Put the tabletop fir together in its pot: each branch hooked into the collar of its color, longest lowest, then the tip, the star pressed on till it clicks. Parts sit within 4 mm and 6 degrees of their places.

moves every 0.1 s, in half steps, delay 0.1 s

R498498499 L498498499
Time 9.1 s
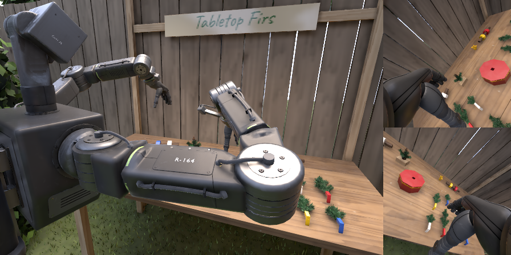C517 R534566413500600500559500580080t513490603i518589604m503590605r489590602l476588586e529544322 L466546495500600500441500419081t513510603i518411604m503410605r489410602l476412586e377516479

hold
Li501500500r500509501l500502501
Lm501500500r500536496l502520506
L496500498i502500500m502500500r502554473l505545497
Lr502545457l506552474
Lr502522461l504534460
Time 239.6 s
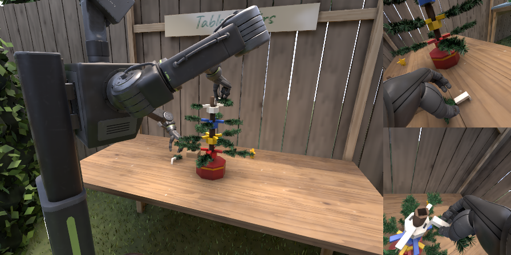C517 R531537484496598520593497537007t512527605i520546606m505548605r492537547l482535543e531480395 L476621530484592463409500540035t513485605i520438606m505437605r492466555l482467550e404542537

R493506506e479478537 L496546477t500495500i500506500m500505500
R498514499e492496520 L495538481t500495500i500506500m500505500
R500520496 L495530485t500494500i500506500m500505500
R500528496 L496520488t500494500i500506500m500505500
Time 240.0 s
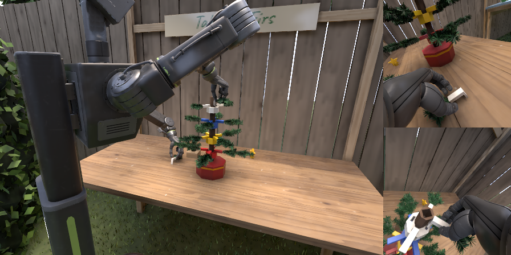C517 R530539485500599515594494534007t512527605i520546606m505548605r492537547l482535543e528477399 L476628527483592464410501543023t513480605i520445606m505443605r492466555l482467550e406546536

R499532497 Lt500494500i500506500m500505500
R499536497 Lt500494500i500506500m500506500
R499538497 Lt500494500i500506500m500506500
R499528497 Lt500494500i500506500m500506500
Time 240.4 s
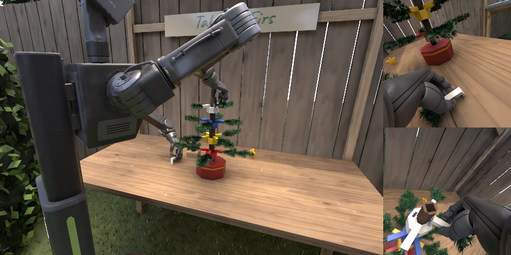C517 R530545485500599515594494534007t512527605i520546606m505548605r492537547l482535543e530479401 L476630527483592464410501543010t513473605i520451606m505450606r492466555l482467550e406547535

Lt500499499i500501499
Lt500492497i499505498m500503498l501500500
Lt501485495i498507497m499505497r500500498l501500498
Lt502481493i498508497m499506496
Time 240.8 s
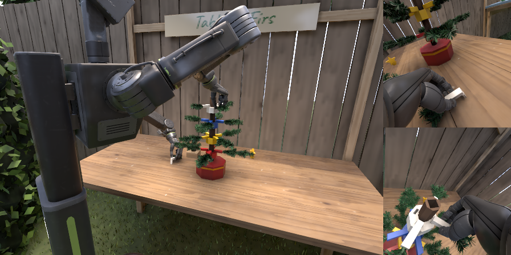C517 R530546485500599516594494534007t512527605i520546606m505548605r492537547l482535543e530480401 L476630526483592464410501543008t513473605i520453606m506452606r492466555l482467549e406547535

Lt502482494r500500497
Li498509496m500507496l500500498
Lr500500498
Rt502508498i499495498m500497499 L501496498r500500498l500500498
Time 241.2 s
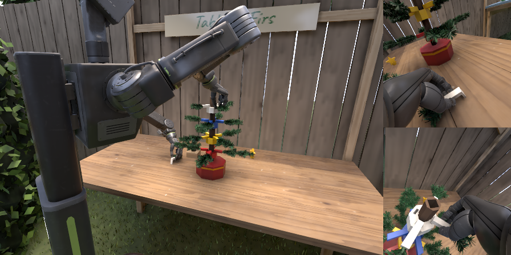C517 R530546485500599516594494534007t512527605i520546606m505548605r492537547l482535543e530480401 L476630526483592464410501543007t513472605i520452605m506452605r492466552l482467547e407547535

R501502498502500501500t500501500i500499500m500499500 L500490500
Rt500499500i500501500m500501500 L498476499i499509497m499507497r500500498l501499498
R499502497500500500500t500498500i500502500m500502500 L497458501502498501500
Rt500498500i500502500m500503500 L497438503502494501500r500500498l500499498
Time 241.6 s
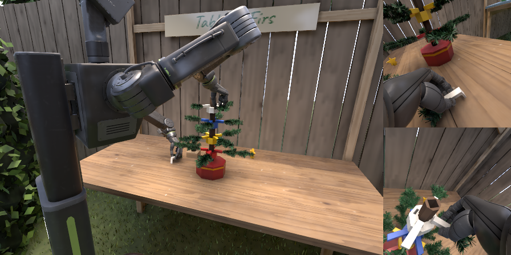C517 R531547485500599516594494534010t511525605i520547606m505549605r492537547l482535543e530481401 L476627527483592464410500543007t513472605i521452606m505451605r492466550l482466545e405545536

Rt500498500i500503500m500503500 L494426510504488502500
R500490494t501493499i499511499m500508500r500499503l500500501 L494418515504484500500
R502478490t501489499i499514499m500513500l501498503 L497414518506480500500r500499499l500499499e459440516
R508460480500498500500t501486499i500516499m500516500r500498506l501498504e496484472 L501414518506476500500e464440513
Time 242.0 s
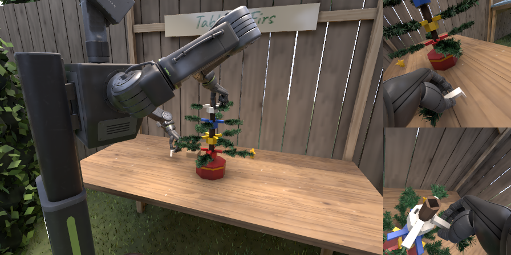C517 R531546485500599516594494534025t512519604i520556606m505557605r492536549l482534544e530480400 L475615529486593466407499536007t513472605i521452606m505451605r492466549l482465544e399537539

R517444464499494497500t501491500i500512500r500500503l500499502e498478452 L508414516506476500500
R528438447498486495500r500501503l500500502e502482425 L514414512506476500500
R541446432497476490500i500503500r500500502e510494402 L520414510507476499500r500499499
R550462421495466485500 L525416508507476499500
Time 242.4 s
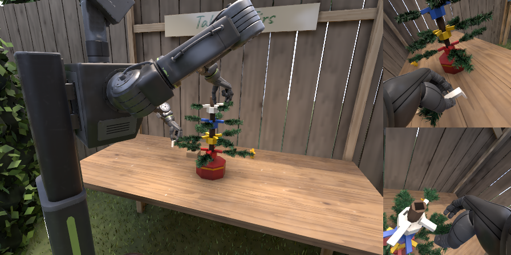C517 R535536477502599515591492542045t513510604i520568605m505568605r492535553l482533548e530477390 L478601532491594468402498522007t513472605i521452606m505451605r492465548l482465543e394528540

R555480419494458482500m501500500l500500501 L530418506507476499500
R557498418492454482500r500500501l500500501 L533418503506478500500
R556512421492452482500r500500501l500500501 L536420502506478500500
R554524425493452480500l500500501e514572391 L539422499504480500500
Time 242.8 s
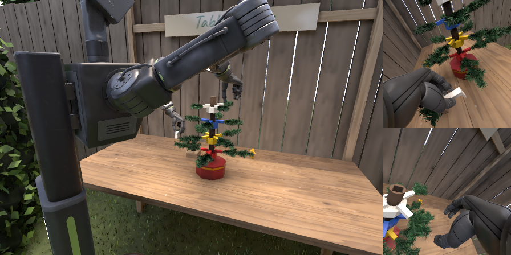C517 R543536466508599513579486560046t513510604i520568605m506568605r492535554l482533548e533483372 L482590533494595470401497511007t513472605i521452606m505451605r492464547l482465543e393521541

R553534429493452480500r500499501l500500501e509578400 L542422498504480500500
R549544434493450480500e506586407 L544422494504480500500
R549554438493450480500e501588414 L544424492506480500500
R548562442493450480500l501500501e496584425 L545426490507480499500
